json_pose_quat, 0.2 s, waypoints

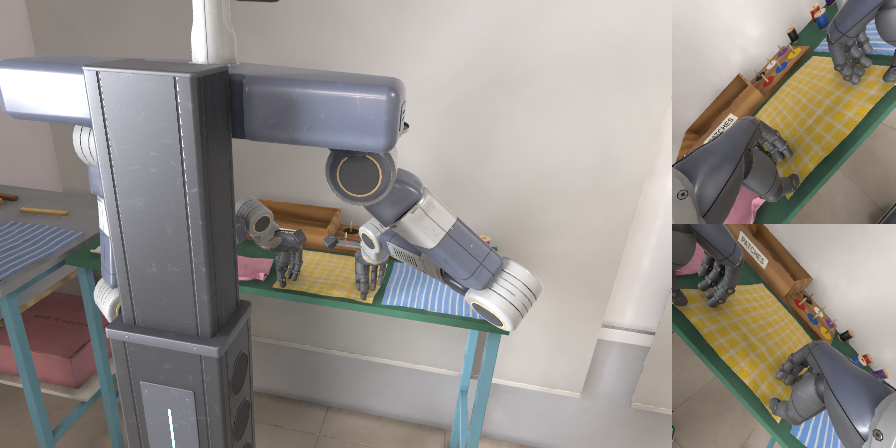R 388 -182 15, 2 1 -100, 97 25 2, 26, tips 14 20 124, 21 60 126, 4 60 125, -13 55 122, -28 58 109. L 393 3 15, 2 -1 -100, -96 28 -2, 25, tips 15 -19 124, 21 -58 125, 4 -60 125, -12 -55 122, -28 -59 109. Base. Camera -635 -315 631, 90 18 -40, 21 -98 4
{"right": {"position": [0.388, -0.182, 0.015], "rotation": [0.005, 0.613, 0.790, 0.007], "gripper": 0.026, "thumb": [0.014, 0.020, 0.124], "index": [0.021, 0.060, 0.126], "middle": [0.004, 0.060, 0.125], "ring": [-0.013, 0.055, 0.122], "little": [-0.028, 0.058, 0.109]}, "left": {"position": [0.393, 0.003, 0.015], "rotation": [0.004, -0.602, 0.799, -0.011], "gripper": 0.025, "thumb": [0.015, -0.019, 0.124], "index": [0.021, -0.058, 0.125], "middle": [0.004, -0.060, 0.125], "ring": [-0.012, -0.055, 0.122], "little": [-0.028, -0.059, 0.109]}, "base": [0.000, 0.000, 0.000]}

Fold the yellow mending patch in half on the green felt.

{"right": {"position": [0.388, -0.182, 0.012], "rotation": [0.004, 0.613, 0.790, 0.006], "gripper": 0.020, "thumb": [0.015, 0.021, 0.124], "index": [0.021, 0.055, 0.125], "middle": [0.004, 0.056, 0.125], "ring": [-0.013, 0.049, 0.122], "little": [-0.027, 0.053, 0.109]}, "left": {"position": [0.392, 0.003, 0.012], "rotation": [0.004, -0.601, 0.799, -0.010], "gripper": 0.020, "index": [0.021, -0.053, 0.125], "middle": [0.004, -0.055, 0.125], "ring": [-0.012, -0.049, 0.122], "little": [-0.027, -0.053, 0.109]}}
